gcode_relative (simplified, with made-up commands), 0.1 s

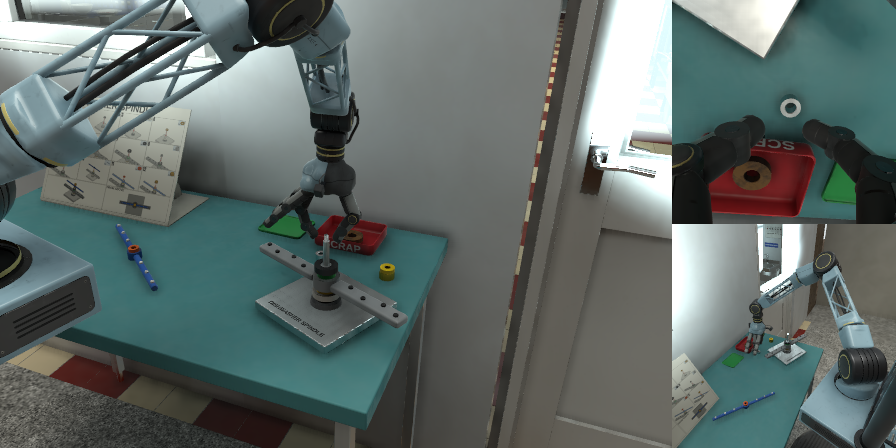R 727 -112 73, -2 5 -100, -35 94 5, 33, tips 0 -29 175, 30 125 157, 0 27 178, -30 125 157. Camera -197 -794 669, 73 52 -45, 58 -81 1

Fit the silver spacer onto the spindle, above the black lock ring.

G91 G1 X-1.8 Y2.4 Z-10.1 A0.0 B0.0 C0.0 S33.6
